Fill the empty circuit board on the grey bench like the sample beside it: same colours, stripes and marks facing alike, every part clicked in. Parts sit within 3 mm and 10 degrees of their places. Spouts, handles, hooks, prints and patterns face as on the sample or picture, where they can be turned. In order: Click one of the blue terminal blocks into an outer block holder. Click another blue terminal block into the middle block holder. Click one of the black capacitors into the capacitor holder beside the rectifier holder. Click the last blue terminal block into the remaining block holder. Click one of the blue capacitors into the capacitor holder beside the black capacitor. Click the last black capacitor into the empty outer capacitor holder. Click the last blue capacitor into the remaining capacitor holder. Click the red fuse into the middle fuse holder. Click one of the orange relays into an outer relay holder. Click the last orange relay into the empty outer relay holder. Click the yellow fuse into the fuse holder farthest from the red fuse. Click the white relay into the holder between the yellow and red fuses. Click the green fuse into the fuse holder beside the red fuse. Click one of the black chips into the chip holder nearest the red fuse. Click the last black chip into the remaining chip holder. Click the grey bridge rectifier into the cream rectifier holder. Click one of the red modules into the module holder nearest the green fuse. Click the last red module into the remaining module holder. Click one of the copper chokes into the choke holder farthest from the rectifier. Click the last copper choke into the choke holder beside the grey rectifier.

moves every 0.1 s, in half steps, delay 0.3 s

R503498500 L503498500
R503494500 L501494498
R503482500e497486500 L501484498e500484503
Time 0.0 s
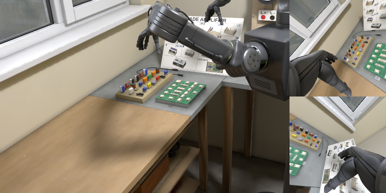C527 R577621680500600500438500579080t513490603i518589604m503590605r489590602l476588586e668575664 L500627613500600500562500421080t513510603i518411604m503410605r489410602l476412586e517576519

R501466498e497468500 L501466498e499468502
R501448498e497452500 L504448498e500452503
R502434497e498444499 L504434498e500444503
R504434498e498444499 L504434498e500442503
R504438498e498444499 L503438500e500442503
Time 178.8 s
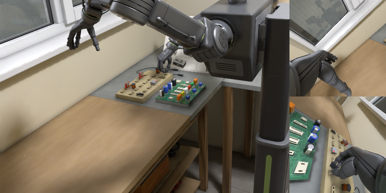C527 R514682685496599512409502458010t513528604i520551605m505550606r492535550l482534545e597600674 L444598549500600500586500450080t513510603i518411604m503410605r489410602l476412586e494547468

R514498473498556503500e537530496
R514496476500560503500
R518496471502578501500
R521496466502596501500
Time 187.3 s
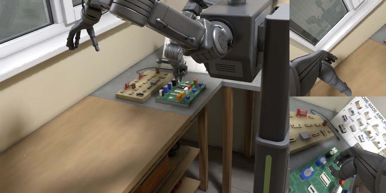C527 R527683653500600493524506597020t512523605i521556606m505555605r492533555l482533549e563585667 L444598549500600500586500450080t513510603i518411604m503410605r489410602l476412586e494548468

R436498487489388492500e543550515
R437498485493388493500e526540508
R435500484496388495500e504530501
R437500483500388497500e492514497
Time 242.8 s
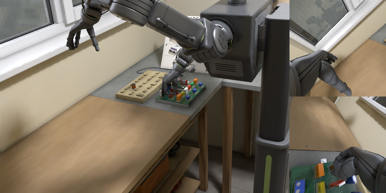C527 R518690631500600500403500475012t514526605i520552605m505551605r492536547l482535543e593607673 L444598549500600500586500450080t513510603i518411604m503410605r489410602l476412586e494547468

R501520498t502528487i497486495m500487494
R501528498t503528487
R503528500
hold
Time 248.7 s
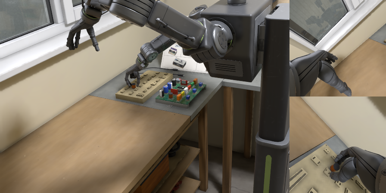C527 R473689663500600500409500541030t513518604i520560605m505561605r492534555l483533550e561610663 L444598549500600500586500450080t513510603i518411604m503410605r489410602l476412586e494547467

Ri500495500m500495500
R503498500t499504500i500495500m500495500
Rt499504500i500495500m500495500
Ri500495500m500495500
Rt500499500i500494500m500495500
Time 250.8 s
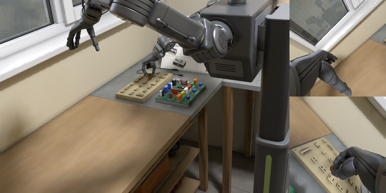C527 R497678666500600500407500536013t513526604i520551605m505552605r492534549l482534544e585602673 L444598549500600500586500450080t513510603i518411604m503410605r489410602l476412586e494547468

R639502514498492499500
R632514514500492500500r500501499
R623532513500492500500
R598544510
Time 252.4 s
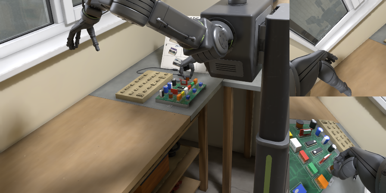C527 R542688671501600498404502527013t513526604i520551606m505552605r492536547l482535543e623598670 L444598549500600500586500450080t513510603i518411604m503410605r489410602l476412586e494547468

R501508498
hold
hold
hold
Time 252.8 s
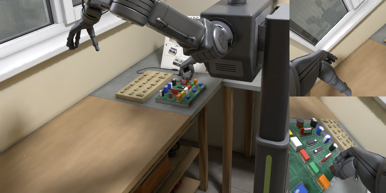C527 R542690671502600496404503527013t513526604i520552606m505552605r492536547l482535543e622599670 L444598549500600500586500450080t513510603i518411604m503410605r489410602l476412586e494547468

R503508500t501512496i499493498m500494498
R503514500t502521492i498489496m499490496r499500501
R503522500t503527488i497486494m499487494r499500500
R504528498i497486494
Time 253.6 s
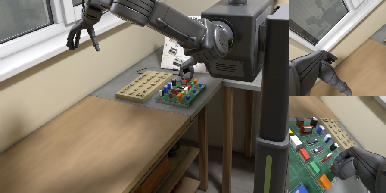C527 R541691671501600497404502527011t512527604i520550605m504551604r491536547l482535543e621600670 L444598549500600500586500450080t513510603i518411604m503410605r489410602l476412586e494547468

R506498499
hold
hold
hold
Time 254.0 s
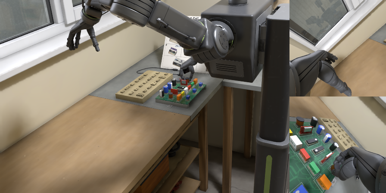C527 R541691671502600497404503527011t512527604i520550605m505551605r491536547l482535543e621600671 L444599549500600500586500450080t513510603i518411604m503410605r489410602l476412586e494547468

hold
Rt504527488i498485494m499485492
R501498498
hold
hold
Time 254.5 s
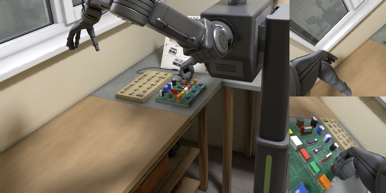C527 R542691671502600496404503527011t512527604i520551605m505552605r491536547l482535543e622599670 L444598549500600500586500450080t513510603i518411604m503410605r489410602l476412586e494547468

hold
Rt503523490i497487495m501488494
R503500500t501510497i499495498m501495498
R503502500t500499500i500501500m500501500
Rt500499500i500501500
Rt500498500i500501500m499501500
Rt500498500i500502500m499502500
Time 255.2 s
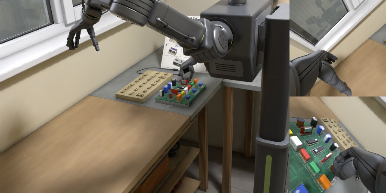C527 R542691671502600496404503527011t512527604i521551605m504551605r491536547l482535543e622599670 L444598549500600500586500450080t513510603i518411604m503410605r489410602l476412586e494547468

Rt500496500i500504500m499504500
Rt500493500i500508500m501508500r500499504l500500502
Ri499507500m502506500r500499503l500498504
Ri499504500r501498504l501497504
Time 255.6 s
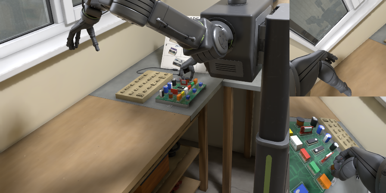C527 R542691671502600496404503527016t512525604i521553605m503553605r491536547l482535543e622599670 L444598549500600500586500450080t513510603i518411604m503410605r489410602l476412586e494547468

R501496498r500499504l501498504
R501486498r500500504l500500502
R501470498l500500502
R502438501r500500502
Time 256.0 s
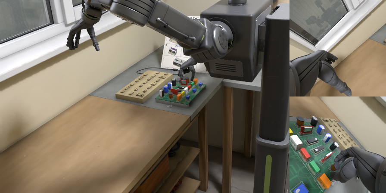C527 R542691671502600496404503527029t512518604i520561605m504560605r491534551l482533546e622599670 L444598549500600500586500450080t513510603i518411604m503410605r489410602l476412586e494547468

R502404501
R507380507l501500501
R514372515
R518394523
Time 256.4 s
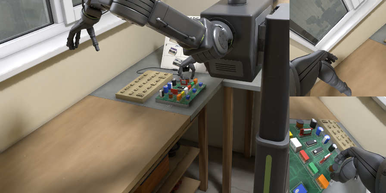C527 R542687671502600496404503527030t512518604i520561605m505560605r491534555l482533549e624598670 L444598549500600500586500450080t513510603i518411604m503410605r489410602l476412586e494547468

R519426528
R514460522
R510482514
R504492505
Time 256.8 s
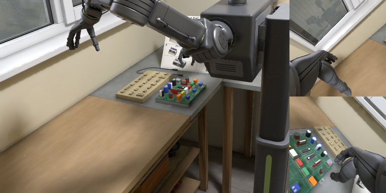C527 R543668674502600496404503527030t512518604i520561605m505560605r491534555l482533550e633593666 L444598549500600500586500450080t513510603i518411604m503410605r489410602l476412586e494547468

hold
hold
hold
hold
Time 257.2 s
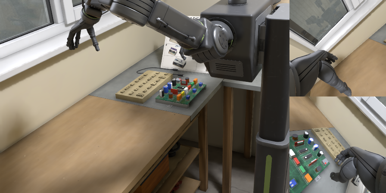C527 R545664677502600496404503527030t512518604i520561605m505560605r491534555l482533550e636592664 L444598549500600500586500450080t513510603i518411604m503410605r489410602l476412586e494547468

hold
hold
hold
hold
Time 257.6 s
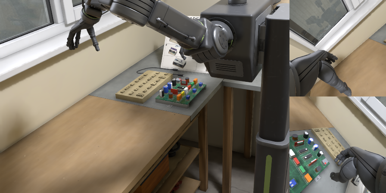C527 R545663677502600496404503527030t512518604i520561605m505560605r491534555l482533550e636592664 L444598549500600500586500450080t513510603i518411604m503410605r489410602l476412586e494547468

hold
hold
hold
hold
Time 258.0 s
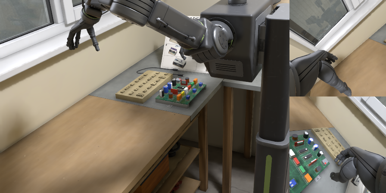C527 R545663677502600496404503527030t512518604i520561605m505560605r491534555l482533550e636592664 L444598549500600500586500450080t513510603i518411604m503410605r489410602l476412586e494547468

done
